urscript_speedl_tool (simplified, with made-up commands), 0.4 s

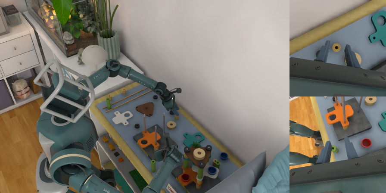R 32 1304 998, -29 70 65, 91 0 40, 34. L 154 1403 1377, 49 87 -5, -10 0 -99, 39. Base. Camera 1480, -2 68 73, 100 3 0

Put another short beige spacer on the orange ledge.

right: speedl(in_tool([0.000, 0.000, 0.000, 0.00, 0.00, 0.00]), a=5)
right: rq_move(176)
left: speedl(in_tool([-0.013, -0.001, 0.022, 0.00, 0.00, 0.00]), a=5)
left: rq_move(165)
set_base([0.000, 0.000, 0.000])
